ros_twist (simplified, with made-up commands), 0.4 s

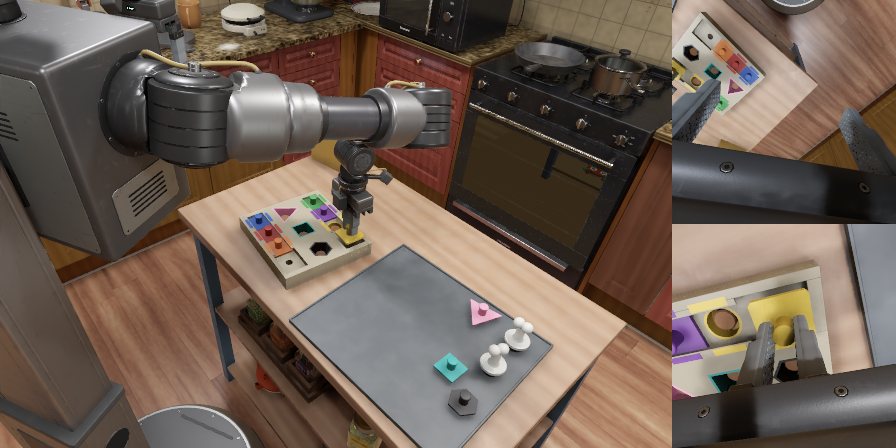R 502 -318 76, 0 0 -100, -58 -81 0, 19. L 315 16 490, 0 0 -100, 0 100 0, 110. Base. Camera -353 -615 832, 72 28 -64, 38 -92 2

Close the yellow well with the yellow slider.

right_twist: {linear: {x: 0.010, y: 0.014, z: -0.009}, angular: {x: 0.00, y: 0.00, z: 0.00}}
right_gripper: {position: 0.000}
left_twist: {linear: {x: 0.000, y: 0.000, z: 0.000}, angular: {x: 0.00, y: 0.00, z: 0.00}}
left_gripper: {position: 0.110}
cmd_vel: {linear: {x: 0.000, y: 0.000}, angular: {z: 0.000}}
